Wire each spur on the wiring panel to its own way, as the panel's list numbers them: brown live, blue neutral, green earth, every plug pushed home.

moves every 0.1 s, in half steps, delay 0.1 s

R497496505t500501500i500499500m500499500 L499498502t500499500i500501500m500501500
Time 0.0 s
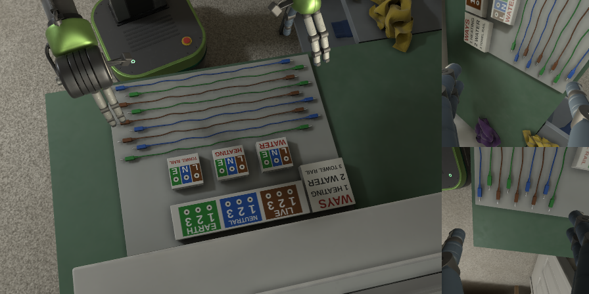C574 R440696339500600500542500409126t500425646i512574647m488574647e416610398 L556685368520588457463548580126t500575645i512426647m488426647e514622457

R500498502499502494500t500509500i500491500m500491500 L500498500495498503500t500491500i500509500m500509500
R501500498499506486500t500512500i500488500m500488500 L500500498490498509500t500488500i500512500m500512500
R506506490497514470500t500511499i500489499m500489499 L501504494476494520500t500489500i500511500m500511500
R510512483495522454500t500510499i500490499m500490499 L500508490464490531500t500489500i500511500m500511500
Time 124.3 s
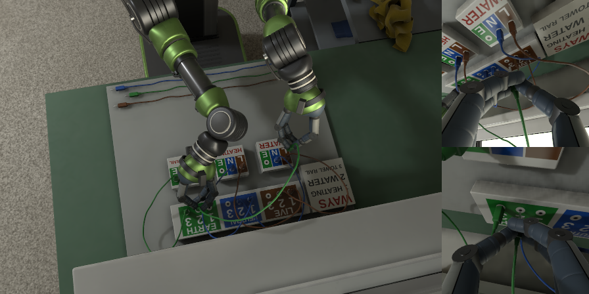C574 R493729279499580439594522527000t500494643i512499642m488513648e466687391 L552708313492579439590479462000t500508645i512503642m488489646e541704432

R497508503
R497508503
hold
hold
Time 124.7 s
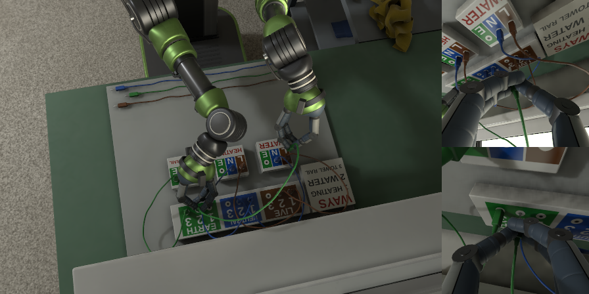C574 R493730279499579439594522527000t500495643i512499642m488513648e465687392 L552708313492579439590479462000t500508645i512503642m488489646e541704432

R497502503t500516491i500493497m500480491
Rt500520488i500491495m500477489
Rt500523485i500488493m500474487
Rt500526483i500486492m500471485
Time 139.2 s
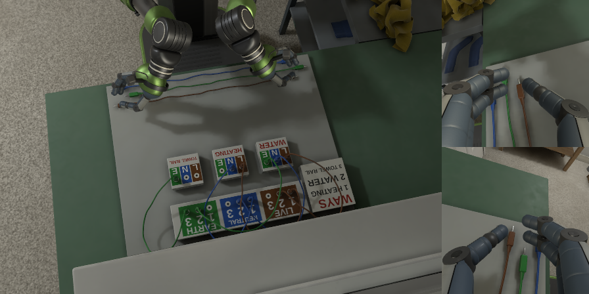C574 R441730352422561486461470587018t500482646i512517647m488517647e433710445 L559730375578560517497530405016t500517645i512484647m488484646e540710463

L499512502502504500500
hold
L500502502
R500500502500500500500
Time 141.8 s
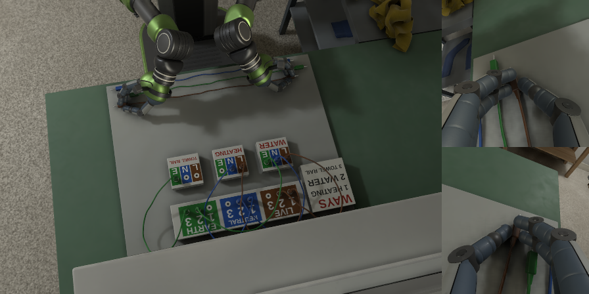C574 R441741352420558484459467585004t500487646i512506646m488511647e431710447 L559741375579559516494533406003t500511646i512494647m488490647e541710465

Rt500535477i500477485m500471484 Lt500464473i500526482m500531481
Rt500534476i500477485m500466480 Lt500468477i500520487m500532481
R499498504t500531478i500481488m500465479 L499498504t500470479m500533481
R499490506t500529479 L499492504t500471480m500534480
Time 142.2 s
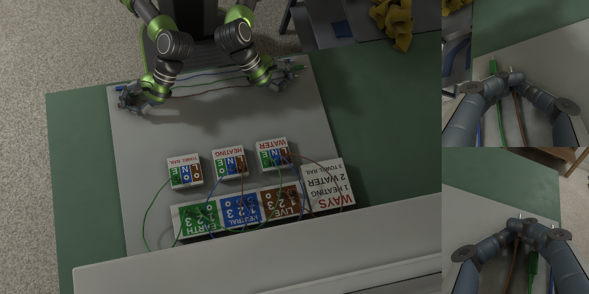C574 R442741351420558484458467585000t500495643i512497641m488512647e431710447 L559741375579559516494533406000t500506642i512504641m488488646e541711465

R499482506 L499482504
R501470504t500528482i500485491m500466480 L497470503t500473482i500515491m500533481
R502464501t500523486i500489493m500469483 L496464501t500478487i500511494m500529484
R504462501t500518491i500493496m500473487 L496462501t500483491i500507496m500525487
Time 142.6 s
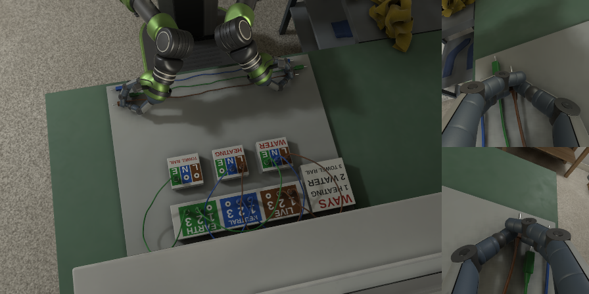C574 R442738352420558484459467585000t500495643i512497641m488512647e431711447 L559738375579559516494533406000t500506642i512504641m488488647e541711465

R504472501t500512494i500497498m500478489 L496470501t500488495i500503498m500521490
R502482501t500511495i500498499m500479490 Lt500489495i500502499m500519491
hold
hold
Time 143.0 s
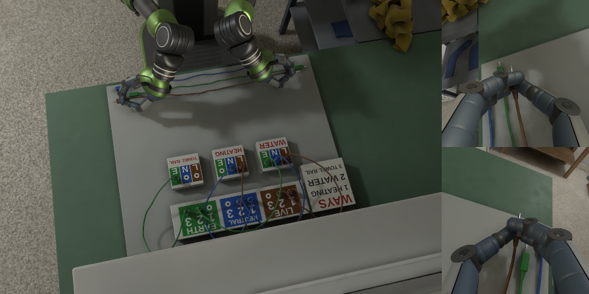C574 R442734352420558484458467585000t500493643i512499642m488512647e432710447 L558734375579559516494533406000t500507644i512502642m488488647e540710464

hold
hold
R503486497494506491500 L499486494491492506500
R508472490489514480500 L499472486483486514500
R512454481484522467500 L497454476472478523500
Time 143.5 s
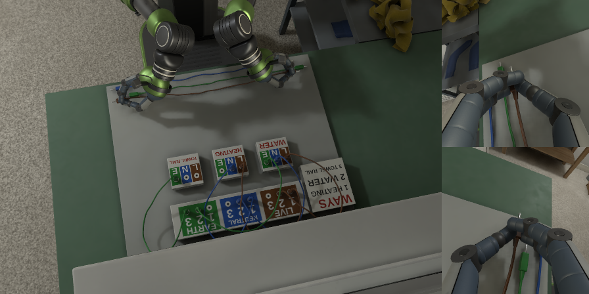C574 R442734352421559484459467585000t500493644i512499642m488512647e432710446 L558734375579559516495532406000t500507644i512502642m488488647e540710464

R516442474480530457500 L495444470466472530500
R521434464477534452500 L497436460459466536500
R523434456474536449500i500496498m500478489 L497432451456464539500
R526436443473536445500 L500436438454462541500t500489495m500520490
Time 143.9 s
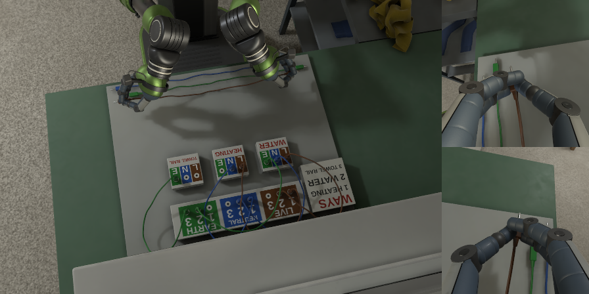C574 R445725347434575488468487594000t500493644i512499642m488512647e436710439 L557725369565575515507514401000t500507643i512502642m488488647e539710457

R530440434473538445500 L502440428454462541500
R532444425474538442500 L504444419454462541500
R533448421474536442500t500513494i500494497m500476488 L503448415454464541500t500487494i500505497m500522489
R533450419472536443500t500511495i500496498m500478489 L504450413454464541500t500483491i500508495m500525487
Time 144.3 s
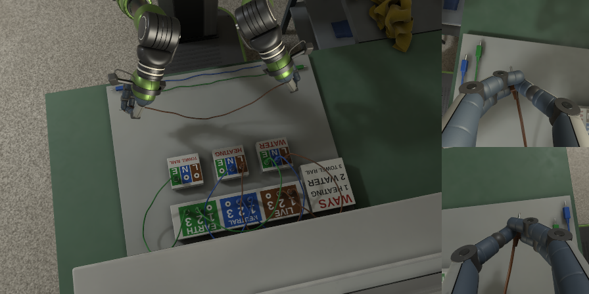C574 R450718338454588488484505599000t500493644i512499642m488512647e440709431 L557718360546588507524495403000t500507644i512502642m488489647e538709449

R533450419472536443500t500513494i500495497m500476488 L504450411454464541500t500487494i500505497m500522489
R534452418472536443500t500517491i500492495m500473485 L504452411455464543500t500483492i500508496m500525487
R534456416474536442500t500521488i500489493m500471483 L504454411453464544500t500480489i500510495m500528485
R536460414474534440500t500524486i500487492m500468481 L506460408453466544500t500476486i500513492m500530482
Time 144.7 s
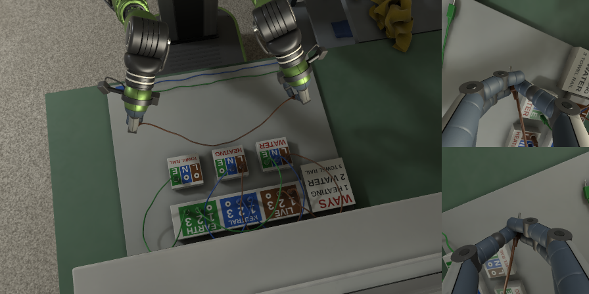C574 R456710325480596481508520598000t500493644i512498642m488512647e442707421 L557710345525596491545481413000t500507644i512502642m488489647e539706438

R537466411474532440500t500527483i500485490m500465478 L505466405453466544500t500480489i500510494m500528484
R537470409474532440500t500529480i500483489m500463476 L504468403453468544500t500477487i500512493m500530482
R539472409474532440500 L502472403453468546500t500474484i500514491m500533480
R539474413474532440500t500528481m500463475 L500474403453466544500t500471480i500516489m500535477
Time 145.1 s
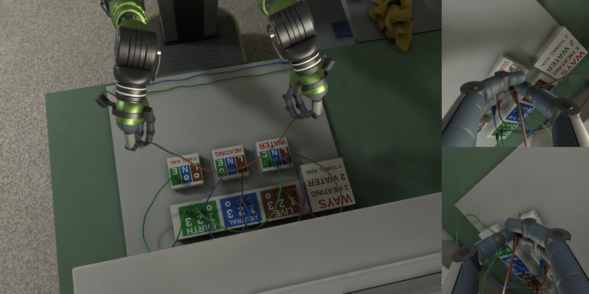C574 R463704309509594468536527589000t500494643i512496641m488512647e443704411 L557704327503594467568474431000t500507643i512504641m488489647e542703430

R543480420476530442500t500528482m500462475 L496476402454464541500
R550490439481524451500 L486480403459460534500t500474484i500514491m500534479
R559502462485520460500t500523486i500488492m500465478 L471486402465454527500t500478488i500511493m500532481
R572516492490514474500t500518491i500492496m500469482 L451494403475444516500t500483492i500507496m500528484
